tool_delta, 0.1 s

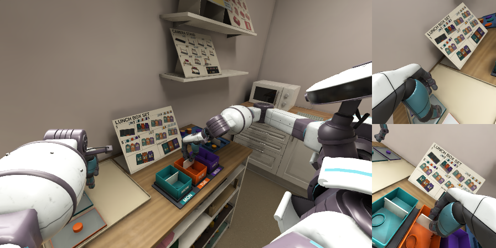R 53 516 724, -2 100 2, -78 -3 63, 0, tips 21 47 153, 34 66 154, 10 65 154. L -328 472 495, 0 100 0, 41 0 -91, 44, tips 22 -26 153, 34 -90 155, 9 -90 154. Base. Camera 628, 3 41 91, 100 -7 0

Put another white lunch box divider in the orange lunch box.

R500500505500500500500t501516494i498492497m499491495 L500500500500500500501t500500500i500500499m500500500 B500500500
